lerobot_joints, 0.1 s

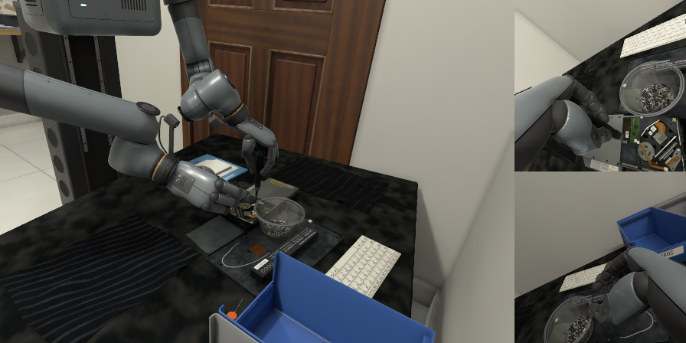R joints 36 50 -73 102 151 32 -16, 541 -29 637, 30 81 -50, 94 -34 1, 8, tips 16 29 123, 25 64 125, 6 44 75, -13 40 67. L joints 8 15 -46 98 -23 -94 82, 486 124 622, -4 9 -100, -80 -61 -2, 8, tips 17 -35 123, 25 -58 124, 6 -59 124, -14 -43 56. Torso joints 526. Base. Camera 883 -468 960, -50 74 -44, 81 59 7
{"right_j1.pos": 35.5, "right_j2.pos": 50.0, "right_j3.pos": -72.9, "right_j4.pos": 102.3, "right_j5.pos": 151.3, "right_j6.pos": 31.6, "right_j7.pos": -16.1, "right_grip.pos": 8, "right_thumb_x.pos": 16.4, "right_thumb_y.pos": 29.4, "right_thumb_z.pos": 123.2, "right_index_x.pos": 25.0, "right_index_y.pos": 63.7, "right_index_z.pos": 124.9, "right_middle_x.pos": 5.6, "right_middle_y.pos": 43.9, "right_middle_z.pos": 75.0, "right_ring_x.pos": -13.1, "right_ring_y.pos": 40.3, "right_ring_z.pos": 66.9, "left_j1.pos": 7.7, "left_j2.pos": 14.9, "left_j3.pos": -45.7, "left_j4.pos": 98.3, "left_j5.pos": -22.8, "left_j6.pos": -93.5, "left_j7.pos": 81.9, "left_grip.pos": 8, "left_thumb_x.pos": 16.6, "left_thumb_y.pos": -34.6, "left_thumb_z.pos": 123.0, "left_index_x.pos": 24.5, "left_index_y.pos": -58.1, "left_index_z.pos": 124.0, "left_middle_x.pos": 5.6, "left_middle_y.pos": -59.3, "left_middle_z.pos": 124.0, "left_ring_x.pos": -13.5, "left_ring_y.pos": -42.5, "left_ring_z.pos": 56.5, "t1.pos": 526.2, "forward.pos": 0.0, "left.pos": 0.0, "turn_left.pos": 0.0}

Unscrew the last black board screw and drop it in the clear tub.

{"right_j1.pos": 35.5, "right_j2.pos": 50.0, "right_j3.pos": -72.9, "right_j4.pos": 102.2, "right_j5.pos": 151.3, "right_j6.pos": 31.6, "right_j7.pos": -16.0, "right_grip.pos": 8, "right_thumb_x.pos": 16.5, "right_thumb_y.pos": 29.4, "right_thumb_z.pos": 123.7, "right_index_x.pos": 25.0, "right_index_y.pos": 63.0, "right_index_z.pos": 124.9, "right_middle_x.pos": 5.6, "right_middle_y.pos": 43.9, "right_middle_z.pos": 75.2, "right_ring_x.pos": -13.2, "right_ring_y.pos": 40.3, "right_ring_z.pos": 67.0, "left_j1.pos": 5.9, "left_j2.pos": 28.2, "left_j3.pos": -47.5, "left_j4.pos": 108.2, "left_j5.pos": -12.0, "left_j6.pos": -75.8, "left_j7.pos": 62.5, "left_grip.pos": 0, "left_thumb_x.pos": 22.4, "left_thumb_y.pos": -69.6, "left_thumb_z.pos": 105.0, "left_index_x.pos": 23.5, "left_index_y.pos": -39.9, "left_index_z.pos": 115.7, "left_middle_x.pos": 5.6, "left_middle_y.pos": -38.8, "left_middle_z.pos": 113.2, "left_ring_x.pos": -13.4, "left_ring_y.pos": -42.4, "left_ring_z.pos": 56.6, "t1.pos": 526.7, "forward.pos": 0.1, "left.pos": 0.1, "turn_left.pos": 0.0}
